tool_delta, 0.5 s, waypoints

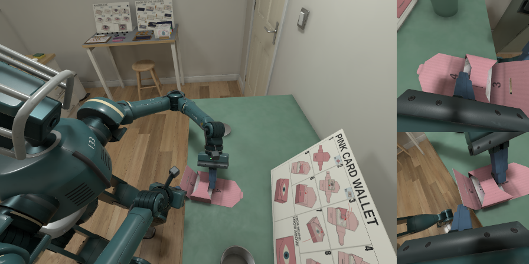R -109 627 344, 21 77 60, 94 1 -33, 0. L 17 649 372, -7 78 -62, -97 8 21, 0. Base. Camera 680, -4 70 71, 100 6 0

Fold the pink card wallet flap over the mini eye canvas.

R517541496482500523500 L496501505499499500501 B500500500
